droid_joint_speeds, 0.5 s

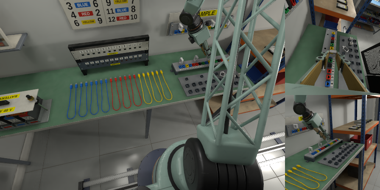R joints 17 42 111 -64 43 126, 673 -418 980, -13 -61 -78, -99 2 15, 31. Torso joints 163. Base. Camera 48 195 1579, 53 -12 -84, -22 -98 0

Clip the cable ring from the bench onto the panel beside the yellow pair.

[0.06, 0.13, 0.00, -0.58, -0.03, 0.62, 0.87, 0.000, 0.000, 0.000, 0.000]
